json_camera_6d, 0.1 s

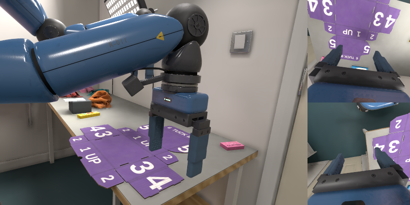R 36 98 335, -7 98 20, -61 -20 77, 94. L -52 -97 718, -7 98 20, -61 -20 76, 94. Base. Camera 311, 7 -98 -20
{"right": {"position": [0.036, 0.098, 0.335], "rotation": [-0.789, 0.074, -0.610, -0.611, -0.201, 0.765], "gripper": 0.094}, "left": {"position": [-0.052, -0.097, 0.718], "rotation": [-0.788, 0.074, -0.611, -0.612, -0.201, 0.765], "gripper": 0.094}, "base": [0.000, 0.000, 0.000]}

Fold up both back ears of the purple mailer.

{"right": {"position": [0.036, 0.119, 0.339], "rotation": [-0.789, 0.075, -0.610, -0.611, -0.201, 0.765], "gripper": 0.094}, "left": {"position": [-0.052, -0.078, 0.723], "rotation": [-0.788, 0.074, -0.611, -0.612, -0.201, 0.765], "gripper": 0.094}, "base": [0.000, 0.000, 0.000]}
